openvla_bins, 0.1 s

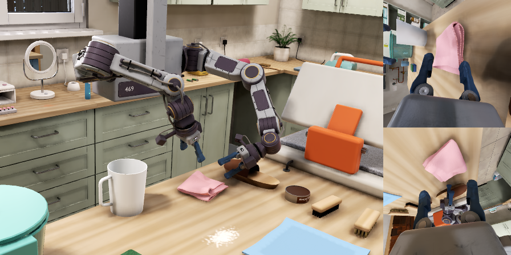R 2 76 1410, 19 75 63, -62 -40 67, 72. L 115 139 1532, -88 48 -6, 37 74 56, 50. Base. Camera 671, 6 -95 -31

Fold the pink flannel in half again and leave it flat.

128 128 128 128 128 128 254 135 129 123 128 128 128 179 128 128 128
